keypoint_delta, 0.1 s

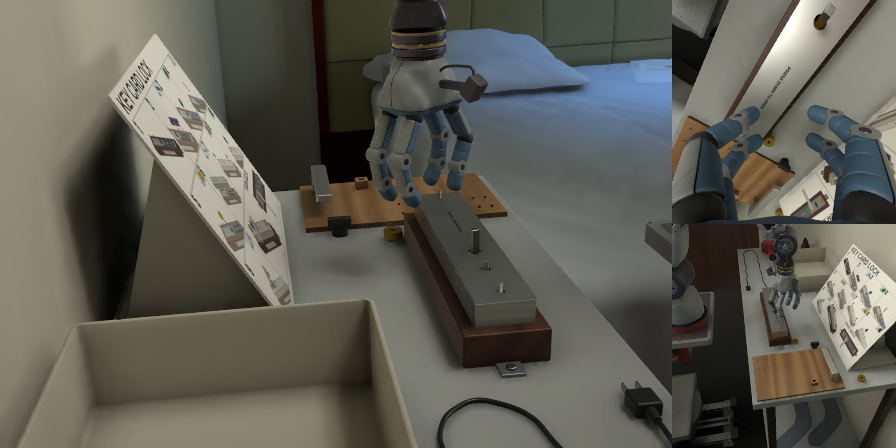R 85 301 904, 1 100 0, -74 1 -68, 52, tips 19 -34 146, 18 34 146, -18 34 146, -18 -34 146. Camera 1205, -2 36 93, 100 5 0

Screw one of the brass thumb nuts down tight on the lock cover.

R475504543472500511527500490t500505500i500494499m500494499r500506499
